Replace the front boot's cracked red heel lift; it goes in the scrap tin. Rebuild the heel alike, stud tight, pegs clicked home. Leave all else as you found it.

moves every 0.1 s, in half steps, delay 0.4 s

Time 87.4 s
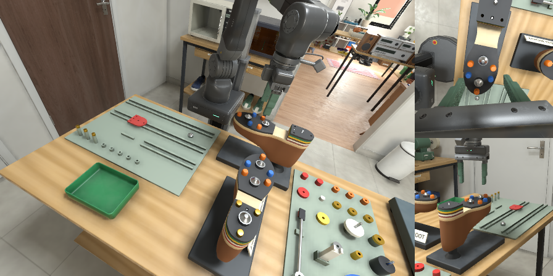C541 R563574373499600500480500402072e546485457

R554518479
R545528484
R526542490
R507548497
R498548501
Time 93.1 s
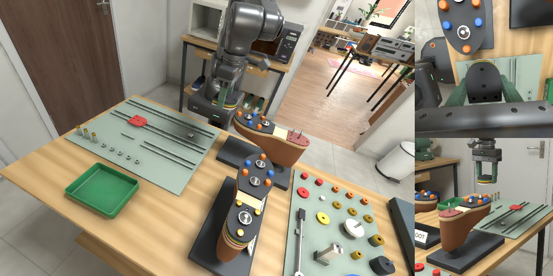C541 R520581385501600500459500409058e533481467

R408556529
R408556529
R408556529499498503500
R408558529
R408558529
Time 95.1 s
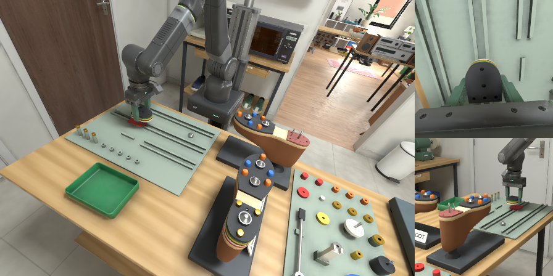C541 R451622407500600500459500409058e500494445

R490504507
R479512512
R472518515
R474520514
R483520510500500500500
R494520505
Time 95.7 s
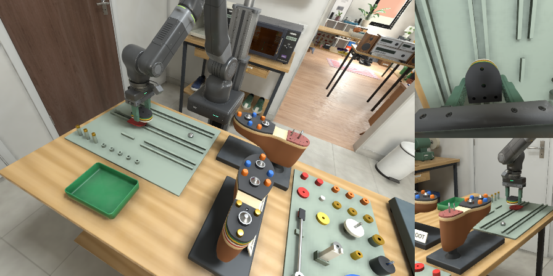C541 R449623407500600500459500409058e498495444

R499516503
R501512502
hold
hold
R503500501500500500514
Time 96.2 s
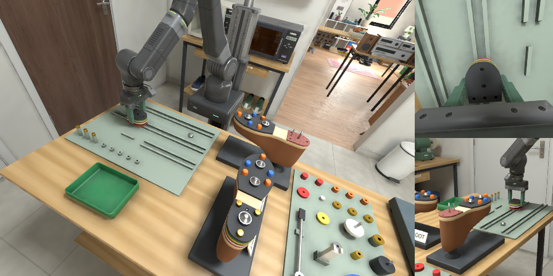C541 R444629410500600500459500409058e493498442

hold
hold
hold
hold
hold
hold
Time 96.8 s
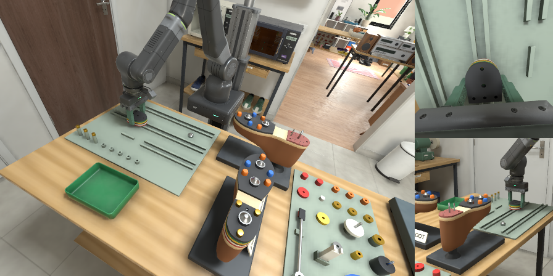C541 R444630410500600500459500409071e493499441

R501482502
R501464502
R501448502
R504438500
R523438494
R548442485
R571446478
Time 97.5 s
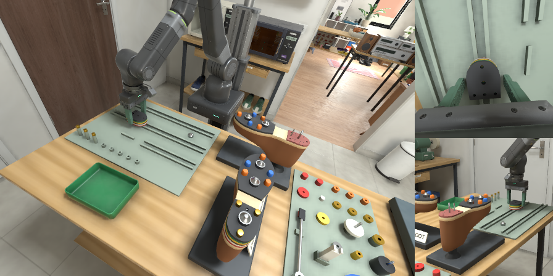C541 R444625410500600500459500409072e496496445

R588448475
R597452471
R598454470
R598456470
R598458470
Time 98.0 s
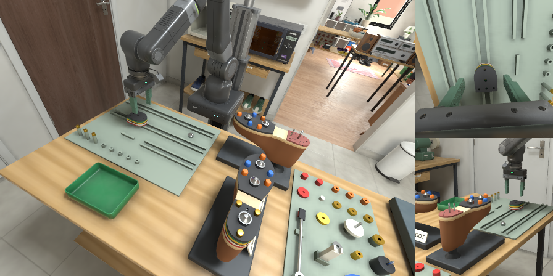C541 R456609406500600500459500409072e509488453

R598458470
R598458468
R598458468
R598460468
R598462470499502498500
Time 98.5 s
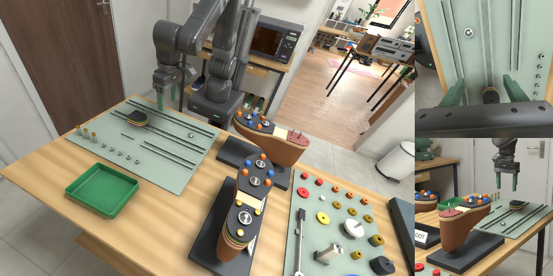C541 R485596397500600500459500409072e524483461

R599462467
R601466466
R601470466
R601472466
R603476466
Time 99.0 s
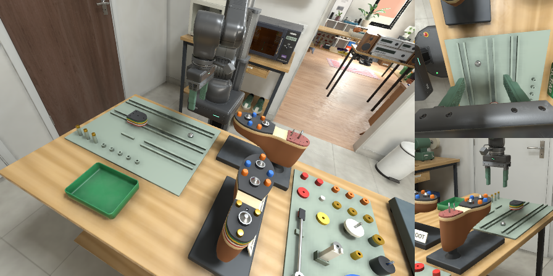C541 R509586389500600500459500409072e532481467

R604482467
R604486467
R604488467
R603490466500502500500
R603494466
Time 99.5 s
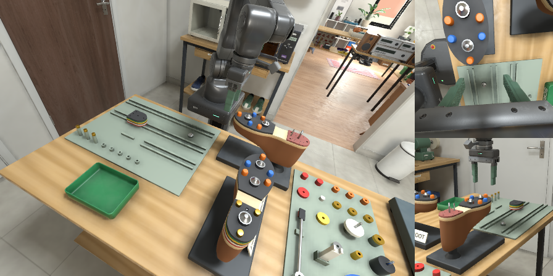C541 R537578380500600500459500409072e538482464

R604498467
R602506468
R598516470
R580532474
R558544482
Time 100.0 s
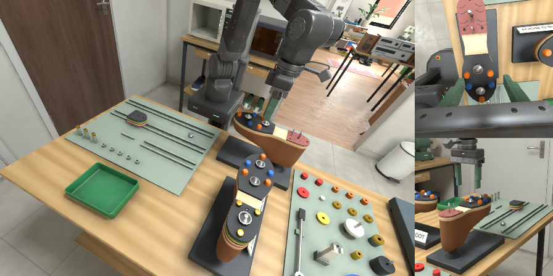C541 R566576370499600500458500409072e548486454

R529542491
R508530498
R497514503
R497504503
hold
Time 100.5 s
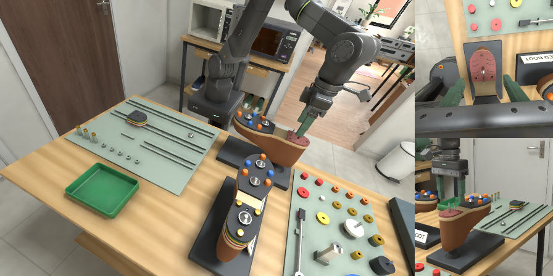C541 R588585363499600500458500409072e559492444

hold
hold
hold
R496498502
R495498503
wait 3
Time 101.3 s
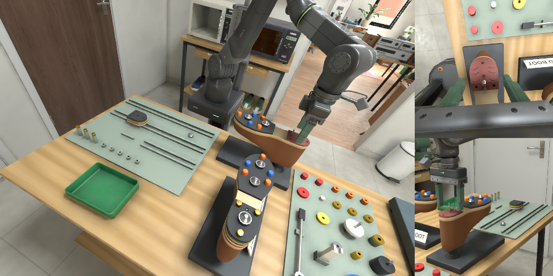C541 R588587363500600500458500409072e559493444

R501508502
R501516502
R498520501
R498518501
R499510503
hold
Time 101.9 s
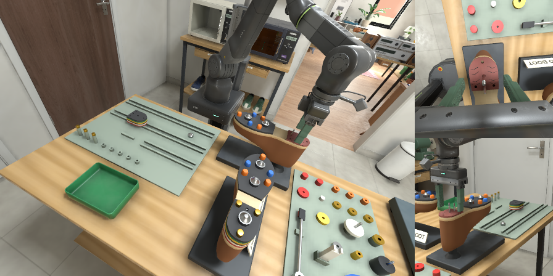C541 R588589363500600500458500409072e559493443

hold
R498498501500500500460
R498498501500500500460
R498498501500500500460
hold
hold
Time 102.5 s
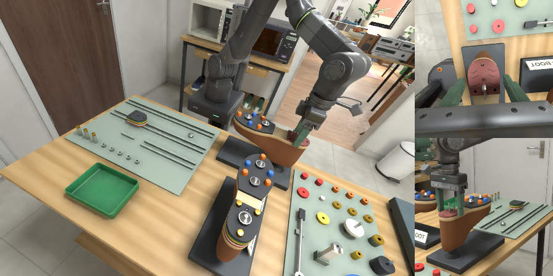C541 R588591363500600500458500409072e560493442

R499498503499500498490
R499498503499500498490
R499500503500500500490
hold
hold
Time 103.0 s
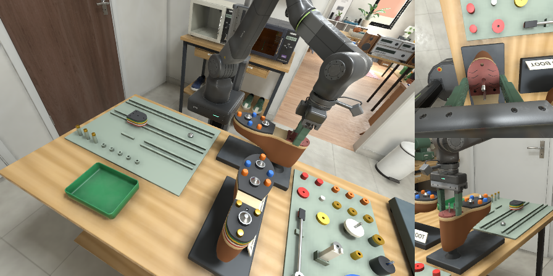C541 R588591363500600500458500409057e560493442

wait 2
R498486501
R498472501
R499456503
R499450503
R499446503
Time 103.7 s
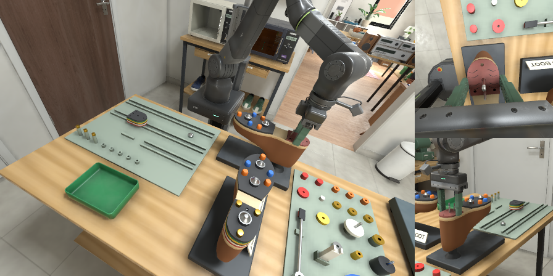C541 R588591363500600500458500409057e560493442

R494448501
R476454496
R451462490
R425472482
R404480478
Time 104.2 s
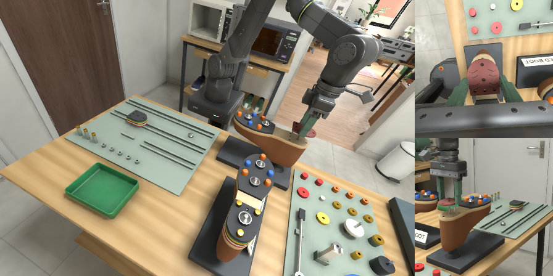C541 R588579363500600500458500409057e557491446

R396486475
R393490474500498500500
R393492474
R394494476
R396498475
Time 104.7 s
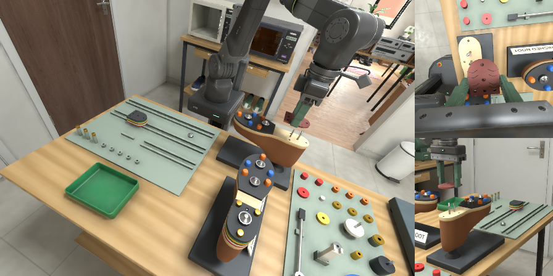C541 R570571358500600500458500409057e549489446

R396502475
R396508475
R396516475498498501500
R398524474
R399530476
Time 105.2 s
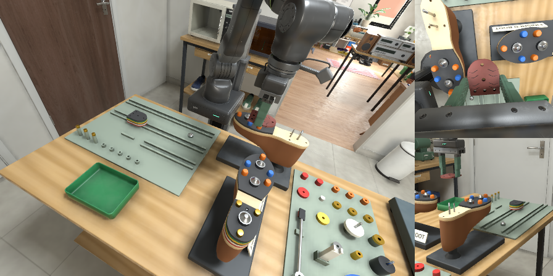C541 R541570351501600501459501409057e540491440

R402538479
R407544479
R409550480
R411554479499498503500
R411556479
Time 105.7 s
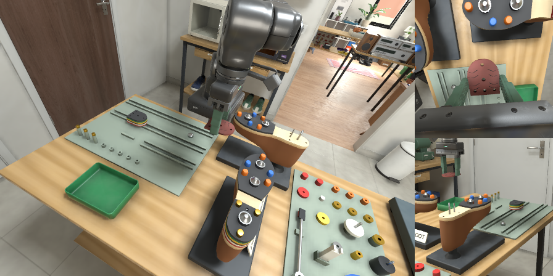C541 R513577344501600500460500409057e530496431

R413556478
R411556479500500500500
R411554479
R411556479
R414556480498498501500
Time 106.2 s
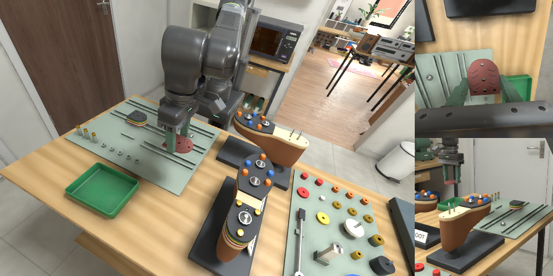C541 R488591337500600500460500408057e519506419

R414556480
R413554478
R416554479
R421550481
R441536487
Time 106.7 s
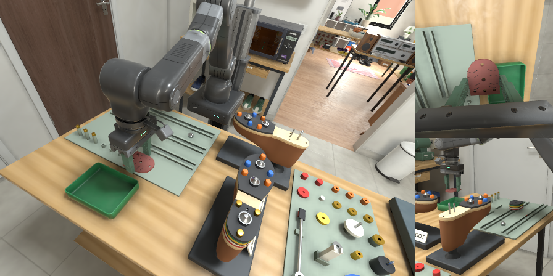C541 R464607331500600500461500408057e505521407

R464524493
R483510497
hold
hold
hold
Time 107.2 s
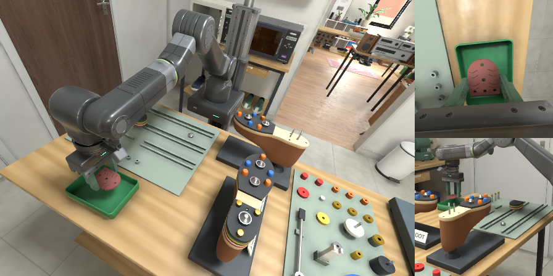C541 R444620326500600500461500408057e494538400

hold
hold
R503498501
hold
R503498501
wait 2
R496510506500498500500
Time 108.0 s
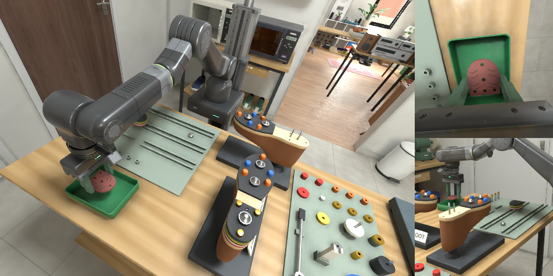C541 R443621325500600500461500408057e494538400

R492524510
R492536510
R496542506
R500540504
R499532503
R499522503
R501516502
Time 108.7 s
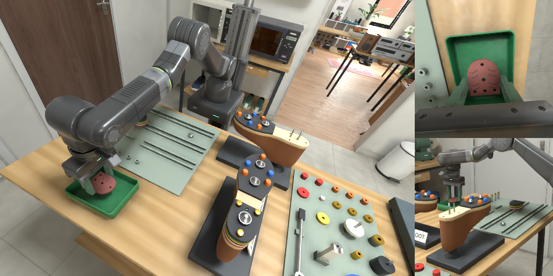C541 R441627327500600500462500407057e492541399

hold
hold
R501500502500500500511
R501498502
hold
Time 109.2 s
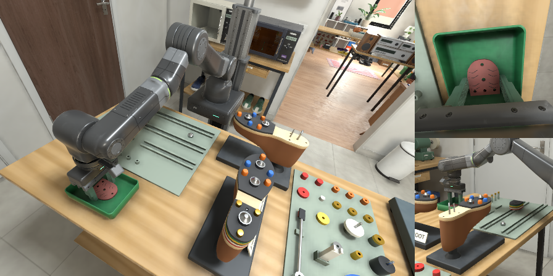C541 R441634327500600500462500407057e492543398

hold
R501496502
hold
hold
hold
R501482502
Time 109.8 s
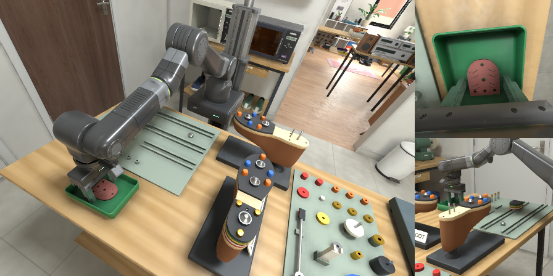C541 R441635327500600500462500407068e492543398

R501462502
R501442502
R501434506
R503444525
R504462551500500500508
R504478580
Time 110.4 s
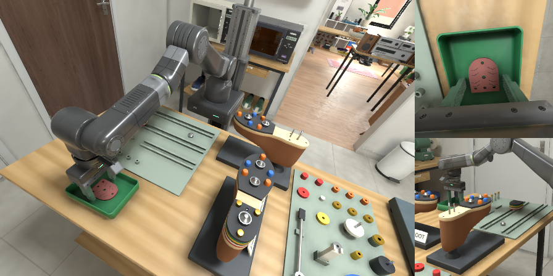C541 R441629327500600500462500407068e492540400

R503488602
R505496612500502500500
R504500613
R505504612
R505504612502502499500
